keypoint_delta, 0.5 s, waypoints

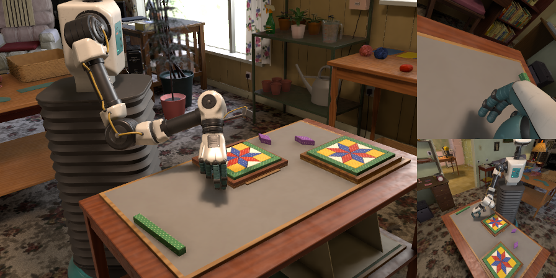R 2 593 1032, 0 100 0, -1 0 -100, 30, tips 15 24 124, 24 69 125, 6 69 125, -10 40 66, -21 39 59. Base. Camera 656, -2 41 91, 100 5 0

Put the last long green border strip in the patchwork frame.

R386500378530499495470499505t500501500i500499500m500500500r500500500l500500500 B500500500
